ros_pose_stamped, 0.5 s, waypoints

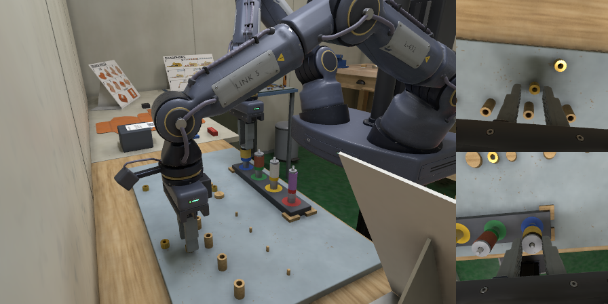R 404 -73 907, 0 0 -100, 0 -100 0, 27. L 652 166 846, 0 0 -100, 0 -100 0, 29. Base. Camera 756 577 1174, -39 -85 -37, -90 43 -3
right_pose: {position: {x: 0.4037, y: -0.0731, z: 0.9073}, orientation: {x: 1.000, y: 0.001, z: -0.001, w: 0.000}}
right_gripper: {position: 0.0265}
left_pose: {position: {x: 0.6517, y: 0.1664, z: 0.8463}, orientation: {x: -1.000, y: -0.002, z: 0.002, w: 0.001}}
left_gripper: {position: 0.0289}
base: {forward: 0.0000, left: 0.0000, turn_left: 0.000}

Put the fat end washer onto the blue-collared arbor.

right_pose: {position: {x: 0.4033, y: -0.0731, z: 0.9020}, orientation: {x: 1.000, y: 0.001, z: 0.000, w: 0.000}}
right_gripper: {position: 0.0415}
left_pose: {position: {x: 0.6518, y: 0.1663, z: 0.8463}, orientation: {x: -1.000, y: -0.001, z: 0.001, w: 0.001}}
base: {forward: 0.0001, left: -0.0002, turn_left: 0.000}
